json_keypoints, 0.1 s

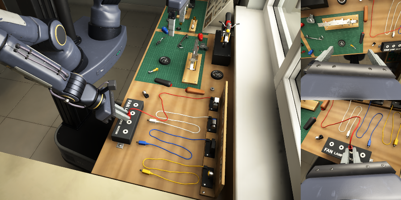R 386 -255 835, 52 39 -76, 58 -82 -2, 11. L 430 117 1008, 0 0 -100, 0 -100 0, 110. Base. Camera 686 -703 1486, -28 62 -73, 91 41 0
{"right": {"points": [322.8, -301.3, 925.8, 377.0, -242.5, 835.0, 394.6, -267.5, 834.5]}, "left": {"points": [430.1, 117.0, 1127.6, 429.8, 52.0, 1007.6, 429.8, 182.0, 1007.6]}, "base": [0.0, 0.0, 0.000]}

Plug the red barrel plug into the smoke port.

{"right": {"points": [314.8, -308.6, 916.0, 378.2, -251.2, 831.3, 389.7, -267.5, 831.2]}, "left": {"points": [429.9, 116.5, 1127.6, 429.8, 51.6, 1007.6, 429.7, 181.6, 1007.6]}}
